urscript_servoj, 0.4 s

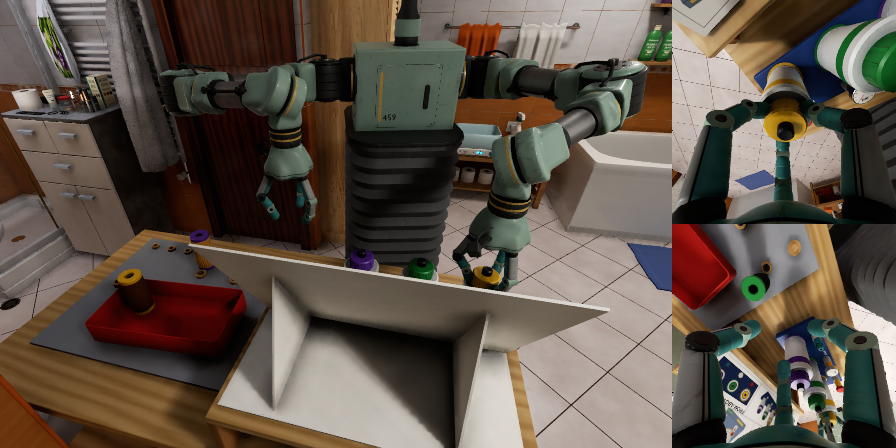R joints 96 59 -87 121 -123 116 98, 417 -284 248, 0 0 -100, -26 96 0, 61, tips 0 -38 146, 34 20 147, -34 19 147. L joints 98 18 -106 80 -108 93 -76, 568 85 185, 0 0 -100, -31 -95 0, 38, tips 0 28 145, 21 -13 145, -24 -16 146. Torso joints 434. Base. Camera 1042 -191 626, -83 0 -55, 1 100 -2
servoj([1.6684, 1.0308, -1.5258, 2.1102, -2.1419, 2.0250, 1.7131]) # right
rq_move(145) # right
set_thumb([0.000, -0.038, 0.146]) # right
set_index([0.034, 0.020, 0.147]) # right
set_middle([-0.034, 0.019, 0.147]) # right
servoj([1.7071, 0.3188, -1.8583, 1.3889, -1.8884, 1.6156, -1.3308]) # left
rq_move(186) # left
set_thumb([0.000, 0.028, 0.145]) # left
set_index([0.021, -0.013, 0.145]) # left
set_middle([-0.024, -0.016, 0.146]) # left
set_torso([0.434])
set_base([0.000, 0.000, 0.0000])

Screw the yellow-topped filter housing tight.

rq_move(144) # right
set_index([0.033, 0.019, 0.147]) # right
servoj([1.7420, 0.3060, -1.9190, 1.3958, -1.8212, 1.5679, -2.0960]) # left
rq_move(180) # left
set_thumb([0.000, 0.031, 0.145]) # left
set_index([0.023, -0.014, 0.145]) # left
set_middle([-0.026, -0.018, 0.146]) # left
set_base([0.000, 0.000, 0.0004])
